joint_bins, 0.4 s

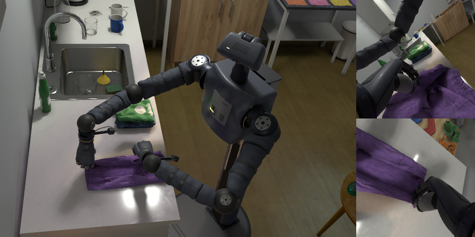R joints 66 19 -52 56 62 -89 -32, 640 -174 40, -22 -35 -91, 47 78 -41, 0, tips 16 44 122, 21 57 126, 4 54 124, -12 51 121, -28 53 109. L joints 57 25 -67 94 108 -60 -57, 433 -72 82, -12 -37 -92, 28 88 -39, 0, tips 17 -45 121, 21 -60 125, 4 -56 124, -13 -53 122, -27 -55 109. Torso joints 754. Base. Camera 1119 978 1434, -47 -58 -66, -83 54 11

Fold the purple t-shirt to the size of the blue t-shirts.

137 113 120 105 121 123 125 0 128 128 128 128 128 128 128 128 128 128 128 128 128 128 128 108 135 140 115 146 123 93 0 128 128 128 128 128 128 128 128 128 128 128 128 128 128 128 128 128 128 128
